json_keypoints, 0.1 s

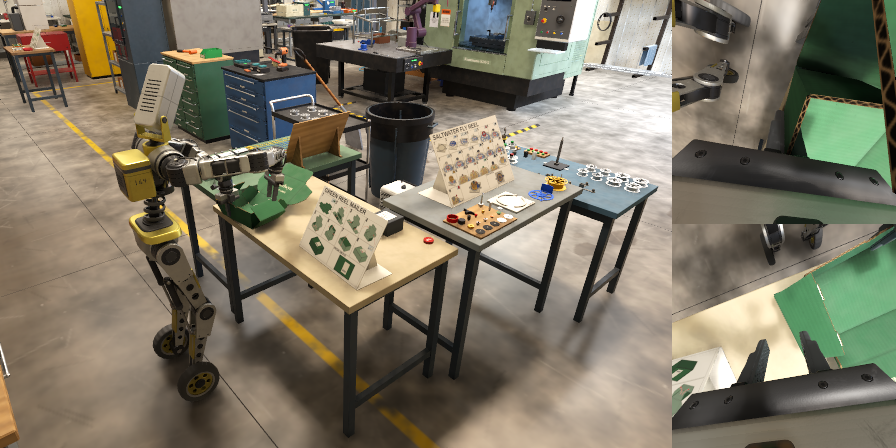R 475 -159 176, -20 1 -98, 7 100 0, 44. L 357 72 26, 1 -7 -100, 99 17 0, 3. Base. Camera -488 -1926 1120, 53 70 -48, 80 -61 0
{"right": {"points": [499.8, -159.8, 293.1, 473.2, -190.5, 175.7, 477.6, -126.9, 175.4]}, "left": {"points": [355.4, 80.4, 145.3, 368.3, 74.3, 25.6, 345.8, 70.5, 25.6]}, "base": [0.0, 0.0, 0.000]}

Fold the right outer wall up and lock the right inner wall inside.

{"right": {"points": [500.8, -159.9, 293.0, 474.0, -190.4, 175.6, 478.5, -126.9, 175.4]}, "left": {"points": [363.7, 53.1, 138.3, 374.5, 45.7, 18.6, 354.6, 44.3, 18.6]}, "base": [0.0, -0.1, 0.000]}
